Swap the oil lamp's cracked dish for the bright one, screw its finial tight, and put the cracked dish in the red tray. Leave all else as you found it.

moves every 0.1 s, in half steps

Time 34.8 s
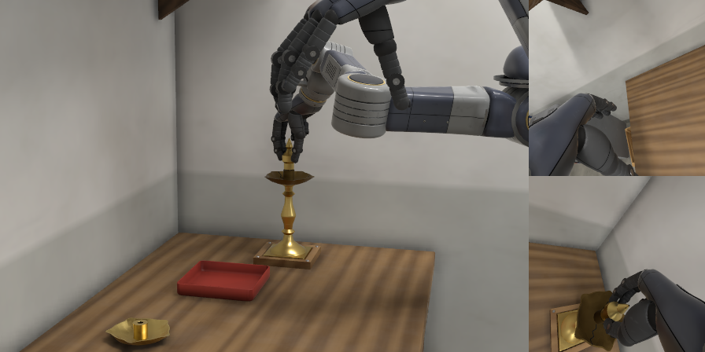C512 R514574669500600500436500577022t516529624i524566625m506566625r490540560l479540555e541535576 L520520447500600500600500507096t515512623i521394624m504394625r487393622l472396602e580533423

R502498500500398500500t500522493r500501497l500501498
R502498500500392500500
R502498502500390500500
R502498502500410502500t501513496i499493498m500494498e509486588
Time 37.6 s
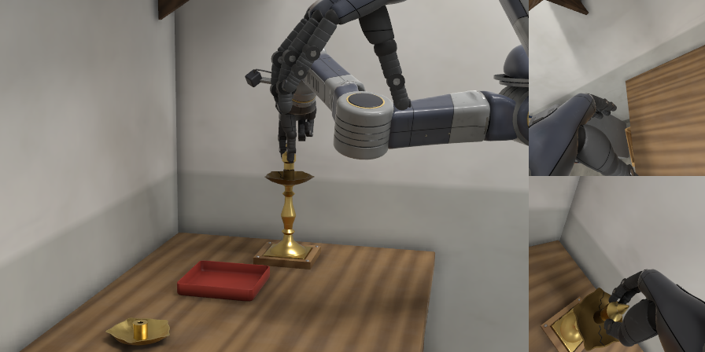C512 R514574669500600499489501599022t516528624i524566626m505565625r491541559l479540553e541543572 L520520447500600500600500507096t515512623i521394624m504394625r487393622l472396602e580533423

R502498500500408500500e497460517
R502498500500408500500r499501499l500501499
R502500500500406500500
R502498500500398500500
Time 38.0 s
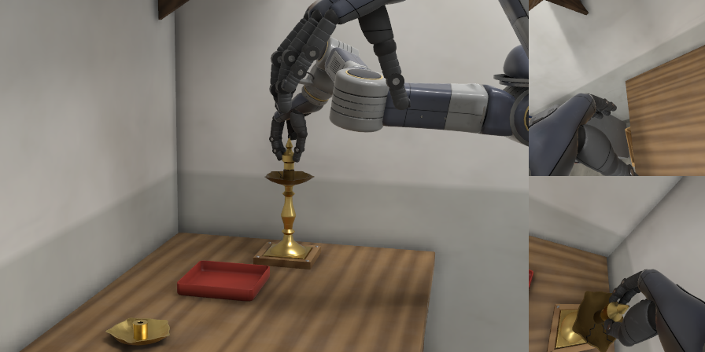C512 R514574669501600500422501562022t516529624i524566625m505565625r490542557l478542552e540534580 L519520447500600500600500507096t515512623i521394624m504394625r487393622l472396602e580533423

R502498500500392500500e501464597
R502498502500390502500
R504498499498412502500t501512497i499494499m500496499
R504498499498454500500t500501500i500501500m500501500
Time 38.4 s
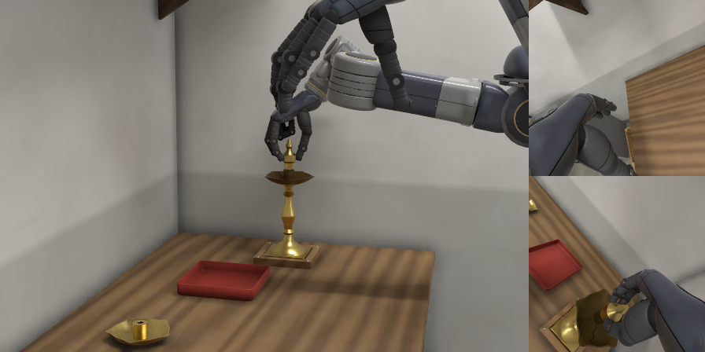C512 R514574669500600500400500497022t516528624i524566625m505565625r490542557l478542551e541529601 L520520448500600500600500507096t515512623i521394624m504394625r487393622l472396602e580533423

R502498498500508500500t500499500i500501500m500502500e500494490
R502500498500564500500t499498500i500502500m500503500e493500436
R504500497500598500500t500497500i500503500m500504500
R504498497500610500500i500503500m500503500e494532397
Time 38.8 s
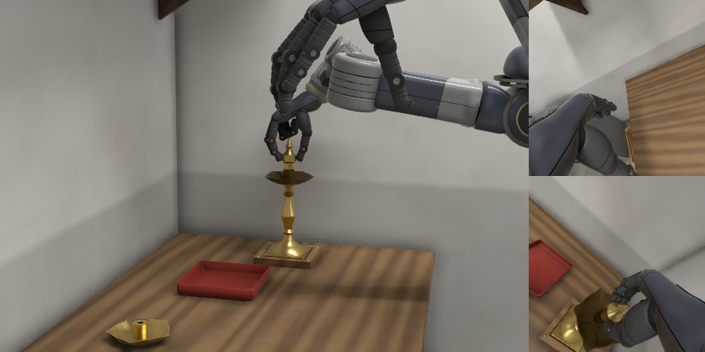C512 R514574669500600499401500517028t515525625i524568626m505568625r490542557l478542551e540530591 L520520447500600500600500507096t515512623i521394624m504394625r487393622l472396602e580533423

R502498500502608500500t500497500r500499501l500499501
R502498502502602500500r500500503l500498504e505544424
R502500502502596500500t500499500m501500500r500499503l500499503
R502498502502594500500r500499507l501498503
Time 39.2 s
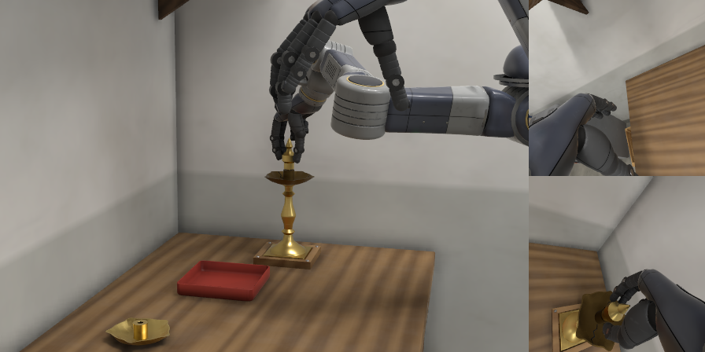C512 R514574669500600499449501586033t515523625i524571626m506570625r490541559l478540554e541539574 L519521447500600500600500507096t515512623i521394624m504394625r487393622l472396602e580533423

R502498502502592500500t500504500i500497500m501498500r500499507l501499505
R500498502502594498500t500506500i500494500m500495500e498538513
R500500502502596498500t500506500i500494500
R503500504502576500500t500503500i500498500m500499500
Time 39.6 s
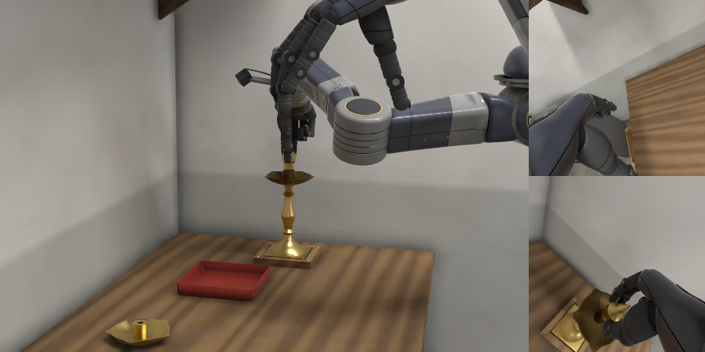C512 R513574669500600499509501600027t515527625i524568626m506569626r490540566l479539559e541547576 L519521447500600500600500507096t515512623i521394624m504394625r487393622l472396602e580533423

R504498501500540502500t500506498i499496498m500497498r500500499
R504498499498490502500t502516495i499493497m500493497r500500497l500500498e501490492
R504498499498438500500l501500497
R504496499500410500500t501516495i499492498r500500497
